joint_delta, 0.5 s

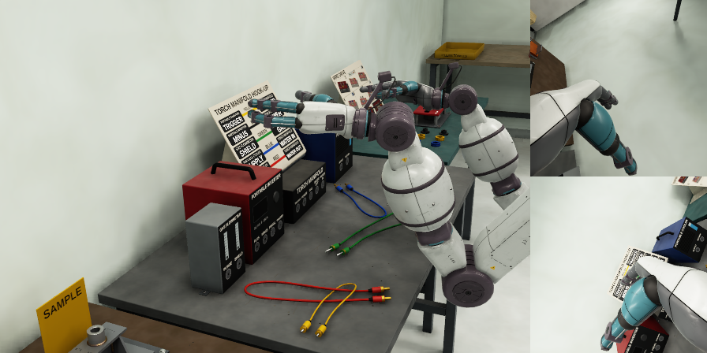R joints 27 6 7 137 21 -61 92, 658 -194 439, 68 72 9, 73 -67 -12, 80, tips 22 -12 152, 21 121 155, 9 55 93. L joints 45 -3 20 132 -2 -65 80, 694 377 546, 95 -31 9, -31 -95 -2, 119, tips 21 14 152, 30 -130 154, 6 -130 154. Torso joints 537. Base. Camera 113 1555 881, 44 -82 -36, -89 -45 -4

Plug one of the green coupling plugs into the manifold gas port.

R461607444458592486421478t500516500i500486499m500500501 L501500499501499499500500t500500500i500500500m500500500 B500500500
